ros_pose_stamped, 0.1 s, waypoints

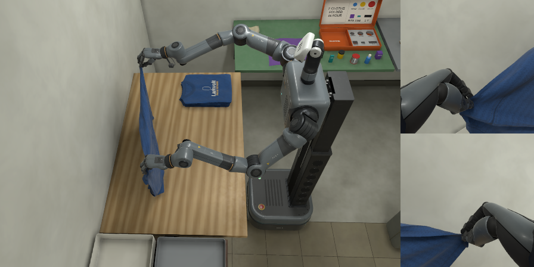R 878 -243 505, 63 2 -77, 77 1 63, 0, tips 15 40 124, 24 50 125, 6 52 125, -13 47 121. L 795 329 384, 53 1 -85, -85 -2 -53, 0, tips 16 -38 125, 24 -54 125, 6 -52 127, -13 -48 121. Base. Camera 443 1104 1758, 6 -58 -81, -100 -4 -5
right_pose: {position: {x: 0.8776, y: -0.2432, z: 0.5054}, orientation: {x: 0.659, y: 0.672, z: 0.242, w: 0.233}}
right_gripper: {position: 0.0000}
right_thumb: {thumb_x: 0.0154, thumb_y: 0.0398, thumb_z: 0.1241}
right_index: {index_x: 0.0237, index_y: 0.0500, index_z: 0.1248}
right_middle: {middle_x: 0.0056, middle_y: 0.0517, middle_z: 0.1247}
right_ring: {ring_x: -0.0126, ring_y: 0.0475, ring_z: 0.1207}
left_pose: {position: {x: 0.7949, y: 0.3287, z: 0.3844}, orientation: {x: -0.689, y: 0.671, z: -0.193, w: 0.195}}
left_gripper: {position: 0.0000}
left_thumb: {thumb_x: 0.0161, thumb_y: -0.0377, thumb_z: 0.1245}
left_index: {index_x: 0.0241, index_y: -0.0538, index_z: 0.1253}
left_middle: {middle_x: 0.0056, middle_y: -0.0524, middle_z: 0.1268}
left_ring: {ring_x: -0.0126, ring_y: -0.0478, ring_z: 0.1213}
base: {forward: 0.0000, left: 0.0000, turn_left: 0.000}

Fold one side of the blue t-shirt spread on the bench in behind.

right_pose: {position: {x: 0.8617, y: -0.2440, z: 0.4877}, orientation: {x: 0.661, y: 0.678, z: 0.234, w: 0.222}}
right_thumb: {thumb_x: 0.0206, thumb_y: 0.0710, thumb_z: 0.1098}
right_index: {index_x: 0.0219, index_y: 0.0320, index_z: 0.1163}
right_middle: {middle_x: 0.0056, middle_y: 0.0421, middle_z: 0.1199}
right_ring: {ring_x: -0.0122, ring_y: 0.0475, ring_z: 0.1207}
left_pose: {position: {x: 0.7798, y: 0.3287, z: 0.3709}, orientation: {x: -0.688, y: 0.670, z: -0.197, w: 0.198}}
left_gripper: {position: 0.0008}
left_thumb: {thumb_x: 0.0211, thumb_y: -0.0700, thumb_z: 0.1099}
left_index: {index_x: 0.0230, index_y: -0.0350, index_z: 0.1166}
left_middle: {middle_x: 0.0056, middle_y: -0.0392, middle_z: 0.1199}
left_ring: {ring_x: -0.0131, ring_y: -0.0481, ring_z: 0.1213}
base: {forward: -0.0003, left: 0.0000, turn_left: 0.000}
